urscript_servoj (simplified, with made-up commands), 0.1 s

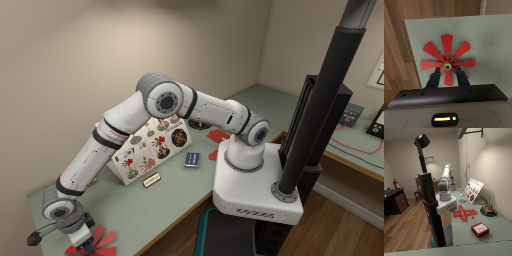R joints -40 52 81 0 47 -16, 548 407 56, 0 0 -100, 83 -57 0, 38. Torso joints 519. Base. Camera 156 649 725, 15 -80 -58, -98 -18 -1
servoj([-0.6937, 0.9119, 1.4106, 0.0050, 0.8177, -0.2800])
rq_move(168)
set_torso([0.519])
set_base([0.000, 0.000, 0.0000])

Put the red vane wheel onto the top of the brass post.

servoj([-0.6930, 0.9415, 1.4043, 0.0083, 0.7987, -0.2829])
